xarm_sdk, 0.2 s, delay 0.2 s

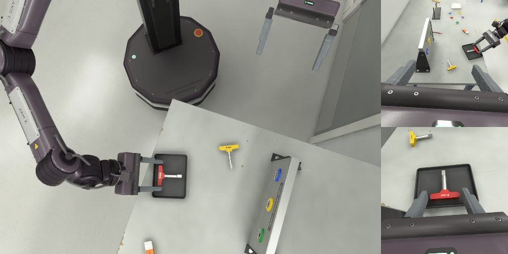R 590 -233 27, 32 70 -64, 91 -41 0, 66. L 477 137 308, 67 -54 -51, -66 -74 -10, 110. Camera 638 -152 892, -16 7 -98, 37 93 0
right.set_servo_cartesian([589.8, -232.9, 27.0, 179.8, -50.3, 66.0])
right.set_gripper_position(509)
left.set_servo_cartesian([477.1, 137.3, 308.1, -168.9, -58.8, -51.4])
left.set_gripper_position(850)

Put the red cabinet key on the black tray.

right.set_servo_cartesian([579.7, -255.1, 81.0, 179.9, -50.3, 66.0])
right.set_gripper_position(609)
left.set_servo_cartesian([476.9, 137.2, 308.3, -168.8, -58.9, -51.4])
